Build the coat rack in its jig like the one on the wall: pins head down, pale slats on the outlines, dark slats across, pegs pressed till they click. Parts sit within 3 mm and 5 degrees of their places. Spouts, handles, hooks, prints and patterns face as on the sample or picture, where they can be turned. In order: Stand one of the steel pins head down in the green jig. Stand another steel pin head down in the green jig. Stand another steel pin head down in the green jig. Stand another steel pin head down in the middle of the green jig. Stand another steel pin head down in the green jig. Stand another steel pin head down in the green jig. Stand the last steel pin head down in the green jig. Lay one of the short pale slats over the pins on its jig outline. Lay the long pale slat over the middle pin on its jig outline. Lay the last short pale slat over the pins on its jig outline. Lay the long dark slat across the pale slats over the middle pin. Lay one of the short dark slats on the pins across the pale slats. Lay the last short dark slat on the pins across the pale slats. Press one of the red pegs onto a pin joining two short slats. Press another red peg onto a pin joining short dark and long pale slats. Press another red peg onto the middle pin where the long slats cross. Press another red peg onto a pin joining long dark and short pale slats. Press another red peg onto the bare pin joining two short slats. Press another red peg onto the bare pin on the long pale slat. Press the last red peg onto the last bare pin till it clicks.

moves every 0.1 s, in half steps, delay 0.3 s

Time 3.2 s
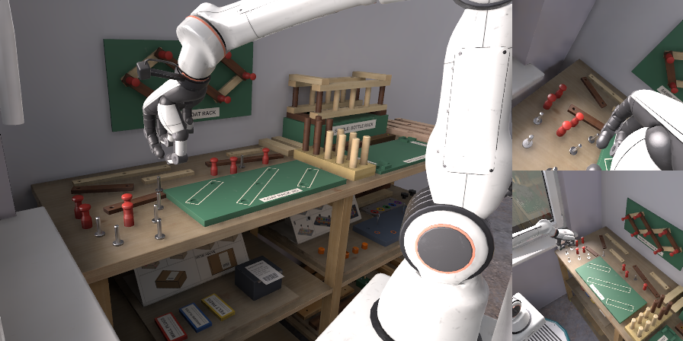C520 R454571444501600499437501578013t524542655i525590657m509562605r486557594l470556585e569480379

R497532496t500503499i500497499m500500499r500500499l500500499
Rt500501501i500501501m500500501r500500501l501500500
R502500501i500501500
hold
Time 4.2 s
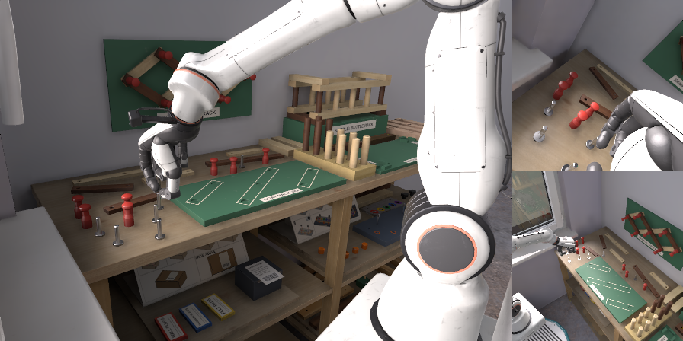C520 R451588443501600500439500579011t524544655i525590656m509562606r486557594l470556584e562481382

hold
R496508500
R493520501
R495538502500502500500
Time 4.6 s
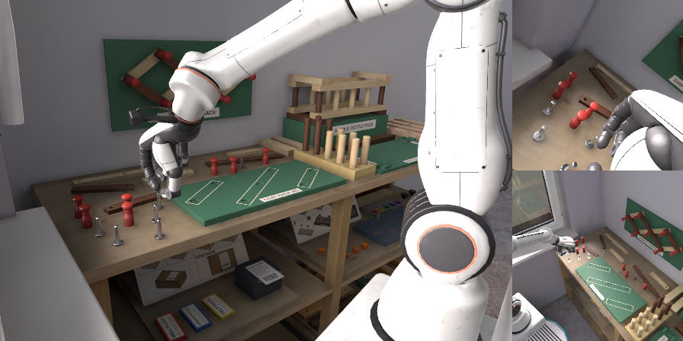C520 R451587443500600500439500579011t524544655i525590656m509562606r486557594l470556584e562481382

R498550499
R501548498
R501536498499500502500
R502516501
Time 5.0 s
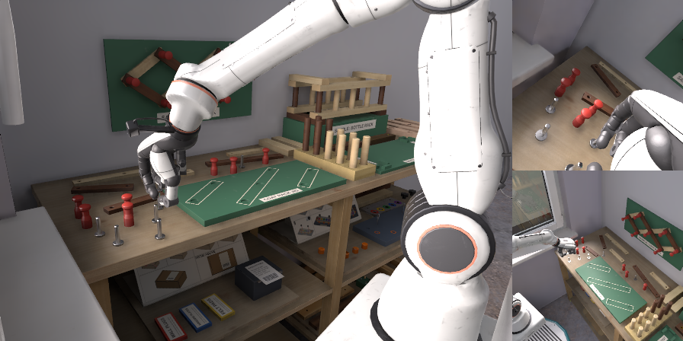C520 R450594443501600500440501580011t524544655i525590656m509562606r486557594l470556584e559481383

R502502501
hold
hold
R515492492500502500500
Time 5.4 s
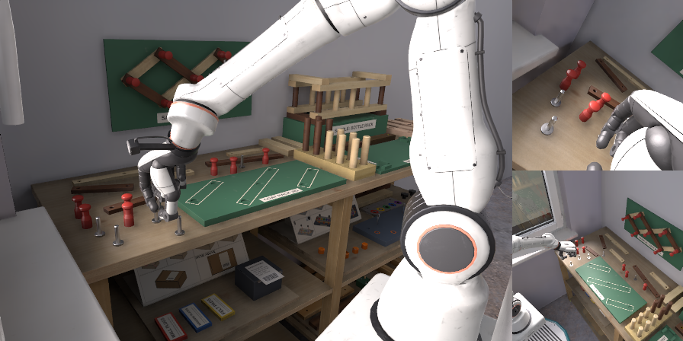C520 R450600443500600499440501580011t524544655i525590656m509562606r486557594l470556584e555482385

R532486483500506500500
R551482473500516500500
R566482467500524500500
R575488463501530498500
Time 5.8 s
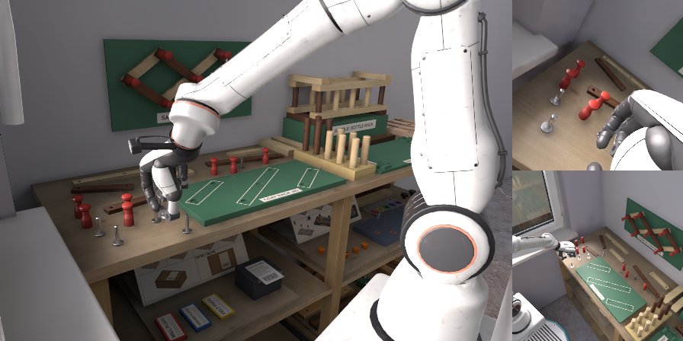C520 R452599442500600499441501580011t524544655i525590656m509562606r486557594l470556584e556482384

R577496460499534497500
R577500460499534497500
R577502460499534497500
R576508462497534496500
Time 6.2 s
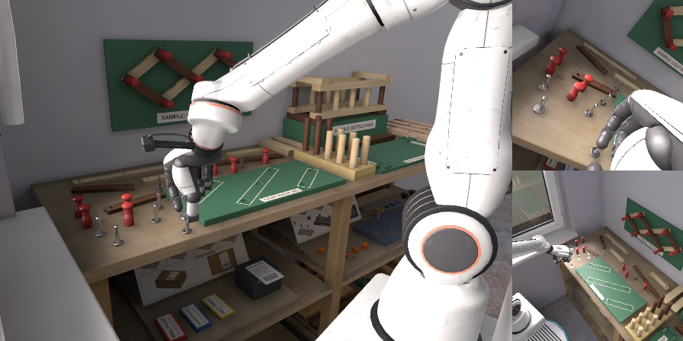C520 R466596435499600500457500590011t524544655i525590656m509562606r486557594l470556584e569480379

R572514464497528496500
R557516472497518496500
R541516479499510497500
R519510490
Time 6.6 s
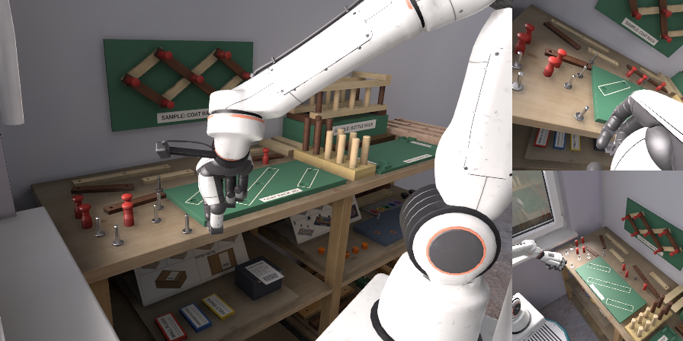C520 R482597426499600500481500598011t524544655i525590656m509562606r486557594l470556584e580480375

hold
hold
hold
hold
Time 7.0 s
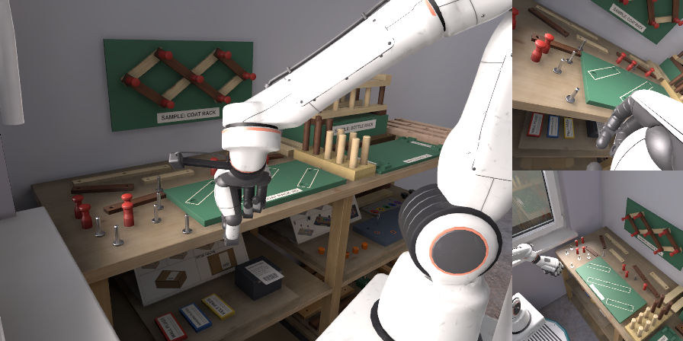C520 R490600422500600500488500599011t524544655i525590656m509562606r486557594l470556584e585481375

hold
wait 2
R490494510500498500500
R478486524500494500500
R463484543498486499500
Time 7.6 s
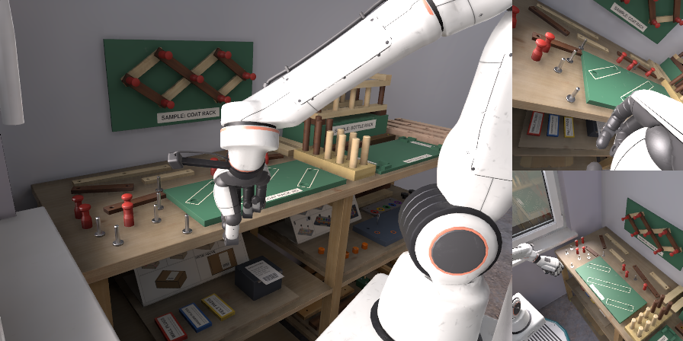C520 R489600422501600500488500599011t524544655i525590656m509562606r486557594l470556584e585481375

R451486556500478500500
R441490566501472503500
R437496570501470503500
R439504569502472501500
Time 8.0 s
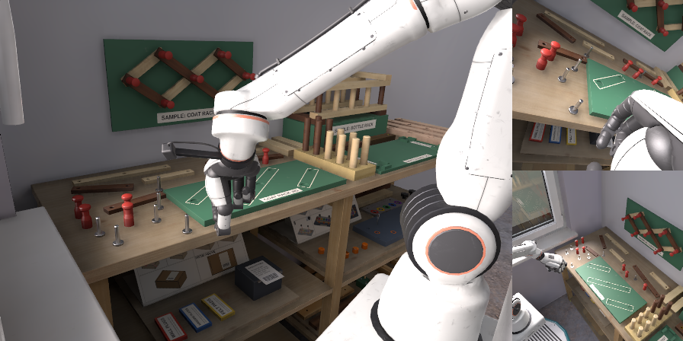C520 R483598429501600499480501598011t524544655i525590656m509562606r486557594l470556584e581481375

R444508565502474501500
R458510548503484504500
R474510531503492504500
R488506514
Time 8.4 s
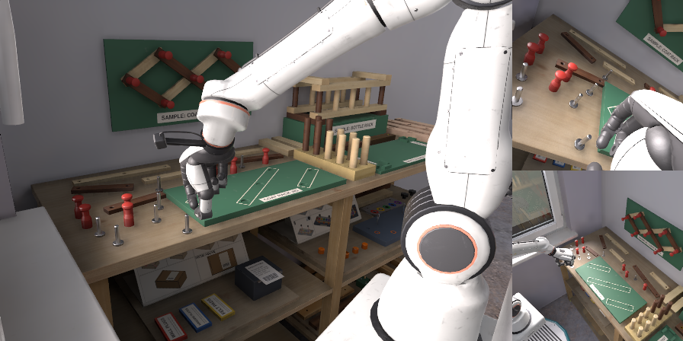C520 R470598444502600498459503591011t524544655i525590656m509562606r486557594l470556584e569480379

hold
R500498500
hold
R503502499
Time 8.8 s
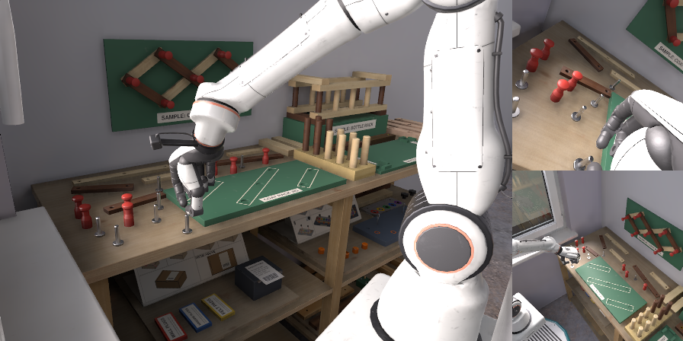C520 R464600450502600499454502589011t524544655i525590656m509562606r486557594l470556584e562481383

R503516499
R502530501501500503500
R502534501
R503530499
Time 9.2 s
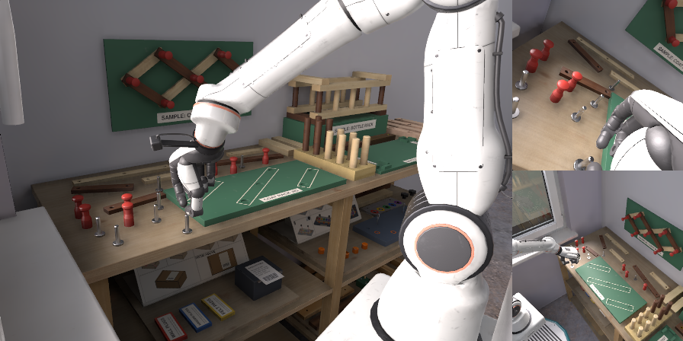C520 R464601450501600499454501589011t524544655i525590656m509562606r486557594l470556584e562481383

R500518500
hold
hold
hold
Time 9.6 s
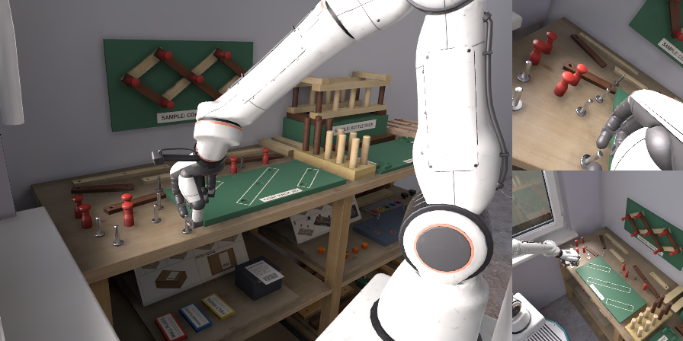C520 R464608450500600500454500589011t524544655i525590656m509562606r486557594l470556584e559482385

hold
Rt500503499i500497500
R503500499t500505499i500495500
Rt500505500
R502500501i501495500
Rt500502500i501495500
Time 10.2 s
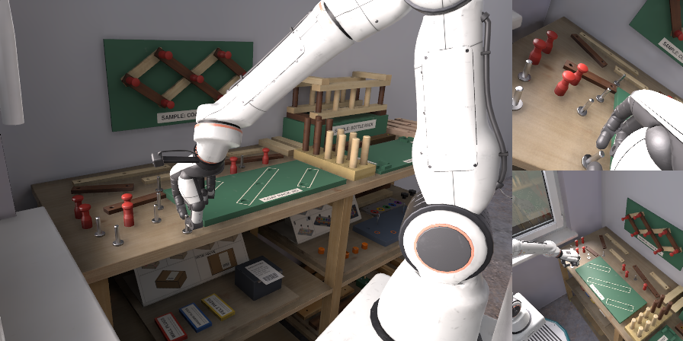C520 R464608450500600500454500589008t524545655i525588657m509562605r486557594l470556584e558482385

Rt500502500i501495500
Rt500503500i500495500
Rt500503500i500495500
Rt500499500i500498500
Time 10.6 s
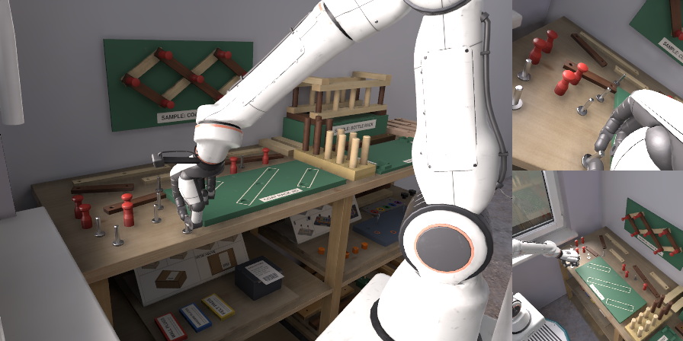C520 R464608450500600500454500589001t525550655i526582657m509562605r486557594l470556584e558482385

Rt500501498i500498498m500500499r500500499l500500499
Rt501503498i501497498m500500495r500500496l500500496
Rl501500496
Rt500504499i500497499m500500495r500500496l501501496
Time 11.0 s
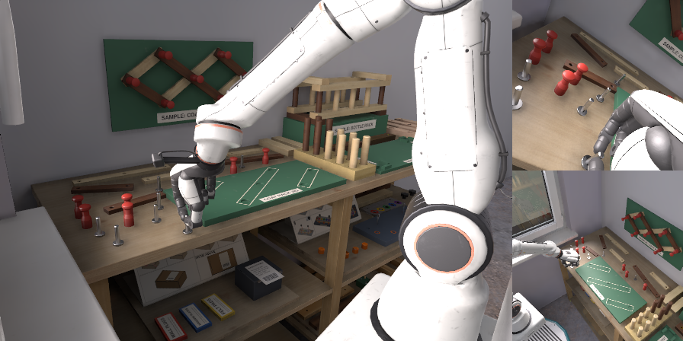C520 R464608450500600500454500589000t524550655i526579657m509562605r486557594l470556584e558482385

Rm500500495r500500496l501501496
R501496498r500500496
R501484498i501496498m500500496r500501496l500501497
R504468502m500500496r500501496l500501497
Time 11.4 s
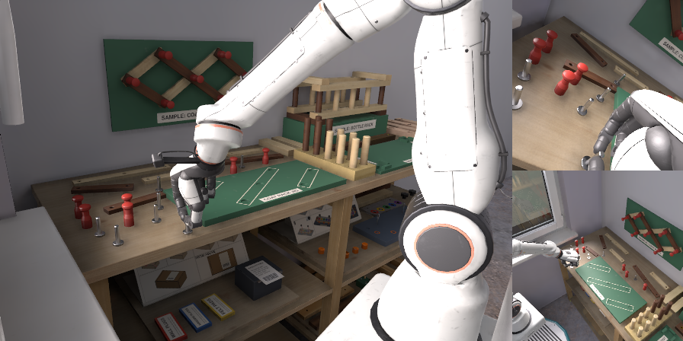C520 R464608450500600500454500589000t524552654i526579657m509562599r486557589l470556580e558482385

R512448511
R524436522m500501497r499502498l500501498
R549452545500498500500
R572478564500496500500
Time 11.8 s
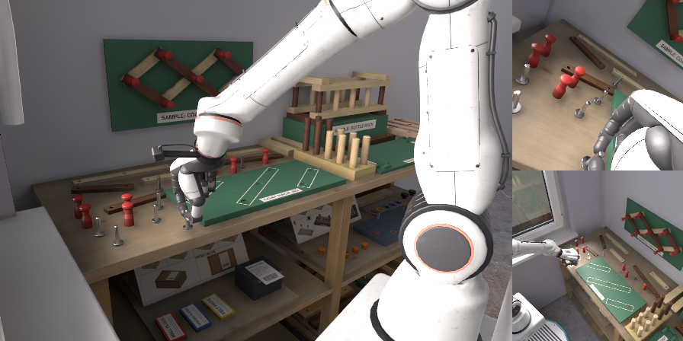C520 R465604450500600500454500589000t524552654i526578657m509562594r486557584l470558575e560481384

R584492575500494500500r500502499
R582496575502494501500
R582498572503494499500
R582498572503494499500
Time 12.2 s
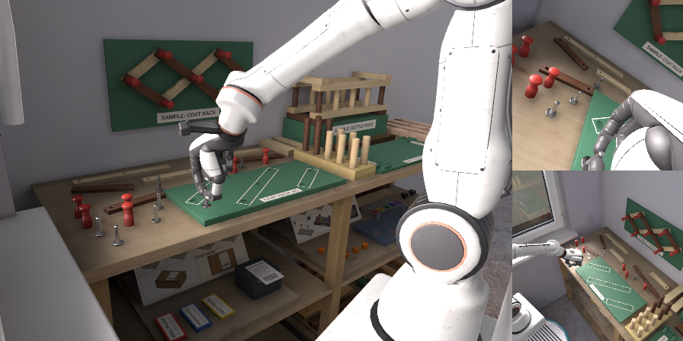C520 R476595461499600499452500588000t524552654i526578657m509563591r486559582l469559574e568480380

R576498569503496499500
R574500565503496499500
R569500561503494499500
R570498563503494499500
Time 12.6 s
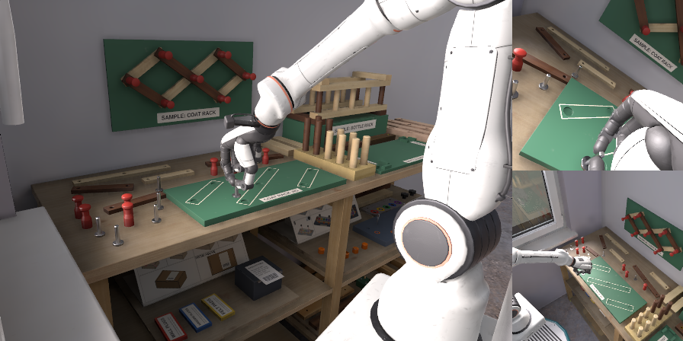C520 R493595477499600500448499585000t524552654i526578657m509563591r486560582l469559574e571480380

R575500566503494499500
R578502570503494499500
R580504571503494499500
R582506572503494499500
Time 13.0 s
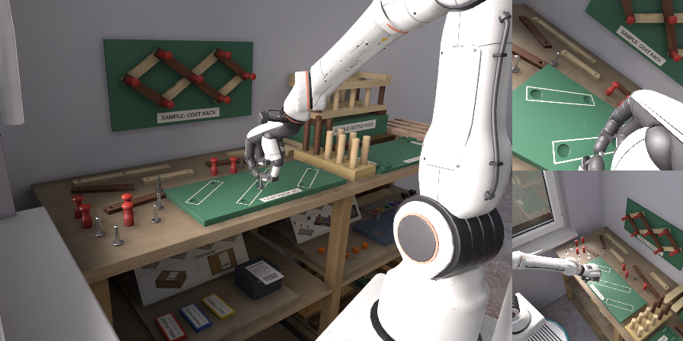C520 R508595491498600501444498583000t524552654i526578657m509563591r486560582l469559574e570480383

R582510572
R578516570501496498500
R570520563
R550518546503500499500
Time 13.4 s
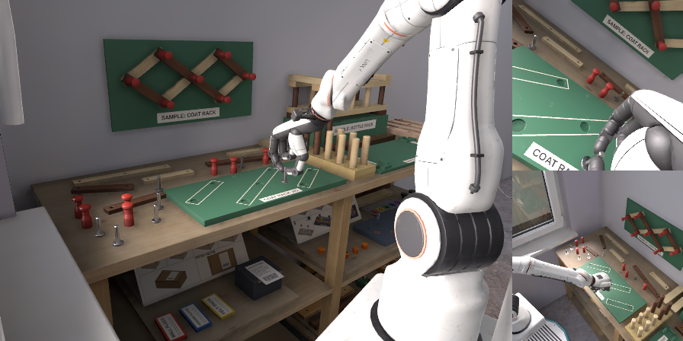C520 R526596507497600501441497580000t524552654i526578657m509563591r486560582l469559574e569482393

R533514527
R515506510
hold
hold
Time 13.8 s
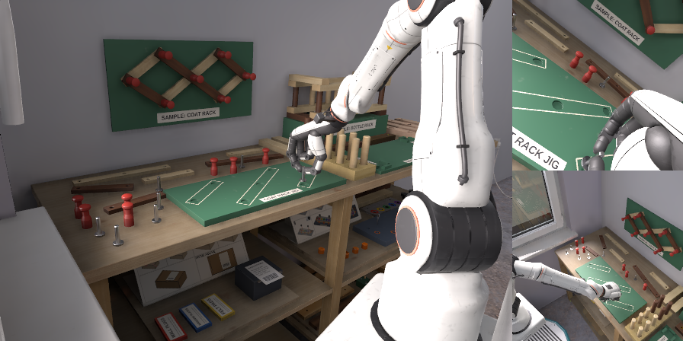C520 R539600520497600501439497579000t524552654i526578657m509563591r486560582l469559574e571485406

hold
hold
hold
R499498497
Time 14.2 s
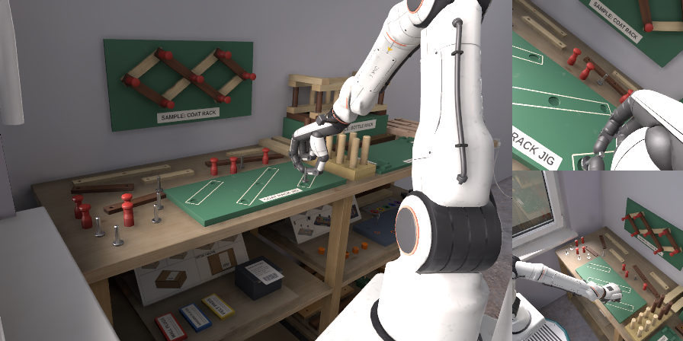C520 R540601521497600502440497580000t524552654i526578657m509563591r486560582l469559574e571485407

hold
hold
R499504502
R500512504
R501514503
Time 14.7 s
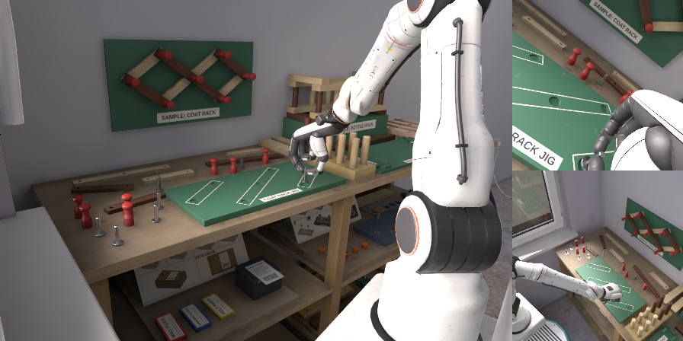C520 R540601520498600502440497580000t524552654i526578657m509563591r486560582l469559574e571485407

R500510500
R499508497
R499506497
R501504498
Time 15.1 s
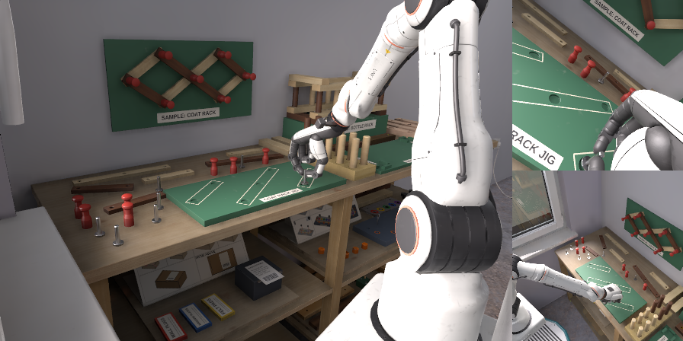C520 R540603521498600502440497580000t524552654i526578657m509563591r486560582l469559574e571486408

hold
Rt502503499
hold
Ri500497499
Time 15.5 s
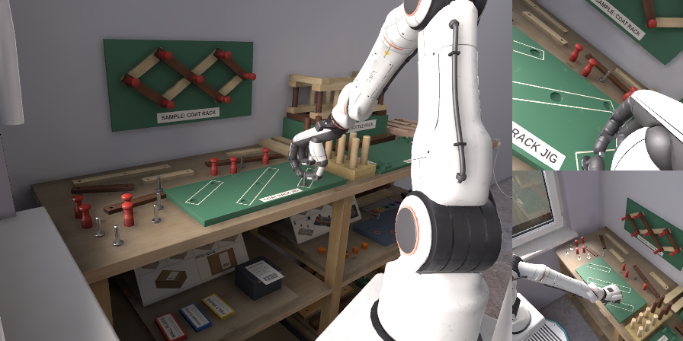C520 R540605521497600502440497580000t524552654i526578657m509563591r486560582l469559574e571486409

Rt500501500i500499500
R499500497t499500500i500501500
Rt499499500i500501500
Rt500498500i500502500
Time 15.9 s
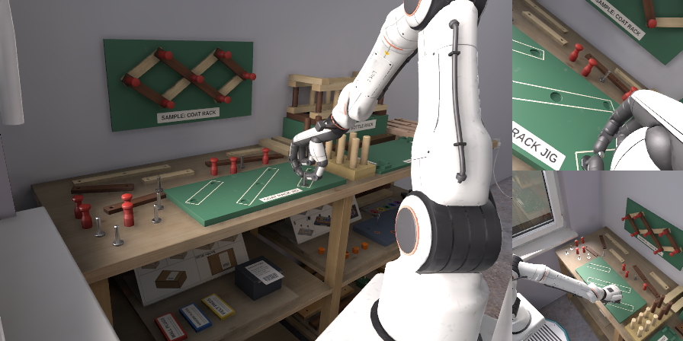C520 R540605521498600502440497580000t525552654i526578657m509563591r486560582l469559574e571486409

R500500500t500497500i500503500
R500496500t500494500i499507500m500500502r500499502l500499502
R501478498t500493500i499508500m500499508r500500504
R494462494t500496500m500500509r500498508l501496505
R462460477m500500508l502497505
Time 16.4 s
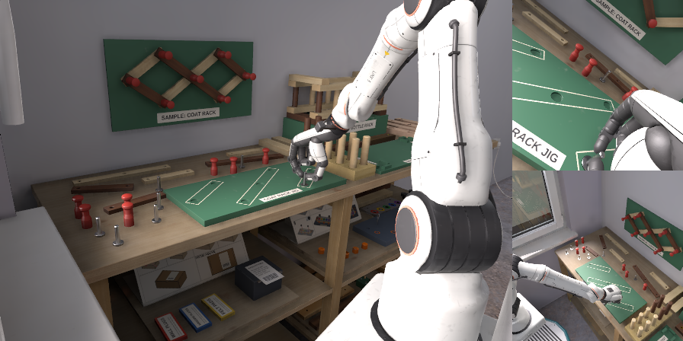C520 R540605521498600502440497580001t524549655i526581657m509563591r486560582l469559574e571486409

R428472456m500500506r500500503l501498504
R410478444m500500503r500500503l501500503
R406482442498498499500m500500503
R405486441r500498503l500500502
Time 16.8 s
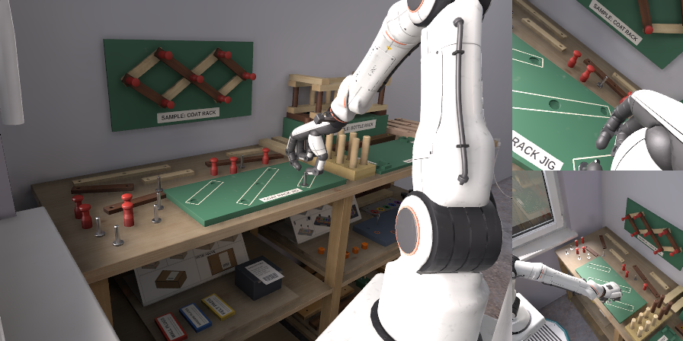C520 R537599519497600502440497580011t524543655i525589657m509562601r486558589l470555579e570485405

R405490441r500499502l500500502
R405494441l500501502
R405498441497500501500
R403500440
